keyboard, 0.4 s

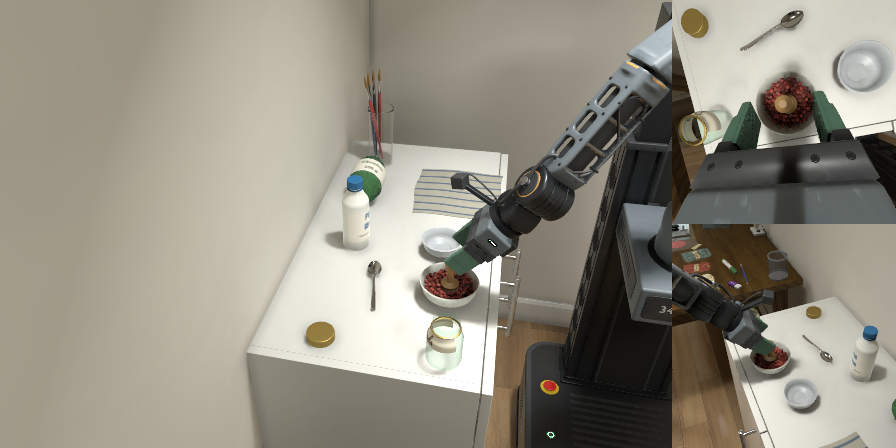R 195 680 852, -60 77 21, 33 1 94, 66. Camera 790, -2 58 81, 100 4 0

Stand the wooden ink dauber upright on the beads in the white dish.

> d17 r73 s7 j1 z4
